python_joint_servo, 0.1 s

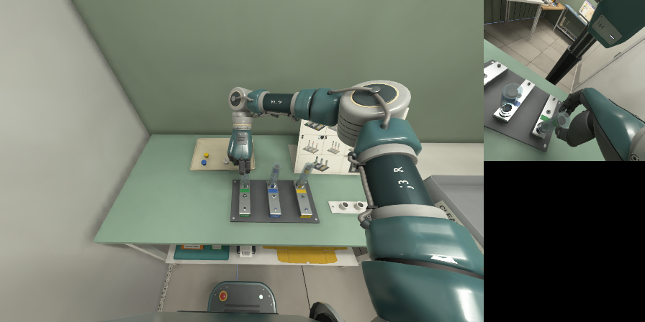R joints 98 14 -112 71 -46 95 54, 493 -5 1017, 0 0 -100, -100 7 0, 25, tips 14 27 125, 24 67 124, 6 67 124, -10 43 56, -22 41 51. Torso joints 761. Base. Camera 135 -1 1477, 64 1 -77, 2 -100 0
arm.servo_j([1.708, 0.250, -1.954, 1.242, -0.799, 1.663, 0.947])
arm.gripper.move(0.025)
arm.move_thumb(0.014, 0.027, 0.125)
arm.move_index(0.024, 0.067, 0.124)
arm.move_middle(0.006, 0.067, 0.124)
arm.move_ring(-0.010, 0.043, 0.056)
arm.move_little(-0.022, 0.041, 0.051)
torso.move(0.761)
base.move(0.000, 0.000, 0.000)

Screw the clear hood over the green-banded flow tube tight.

arm.servo_j([1.714, 0.354, -1.949, 1.330, -0.730, 1.481, 1.224])
arm.gripper.move(0.010)
arm.move_thumb(0.016, 0.046, 0.119)
arm.move_index(0.023, 0.064, 0.124)
arm.move_middle(0.006, 0.065, 0.123)
arm.move_ring(-0.011, 0.043, 0.056)
arm.move_little(-0.021, 0.041, 0.052)
base.move(0.000, 0.000, 0.001)
